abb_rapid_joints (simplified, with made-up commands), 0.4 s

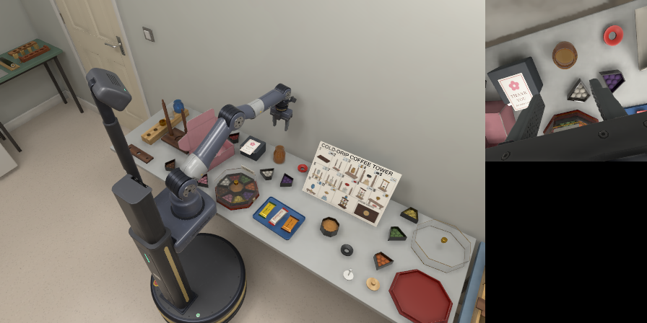R joints 11 64 27 0 89 -12, 698 -124 278, 0 -1 -100, 1 -100 1, 62. Torso joints 513. Base. Camera -508 -797 1476, 54 42 -73, 59 -81 -4
MoveAbsJ [10.9,63.6,27.3,-0.3,88.9,-11.6], v10, fine, tool0;
g_MoveTo 62.3;
Set_torso [512.9];
Set_base [0.0,0.0,0.0];

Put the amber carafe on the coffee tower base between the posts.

MoveAbsJ [11.0,67.3,34.4,-0.3,78.0,-11.6], v300, fine, tool0;
g_MoveTo 76.3;
Set_base [0.0,-0.2,0.0];
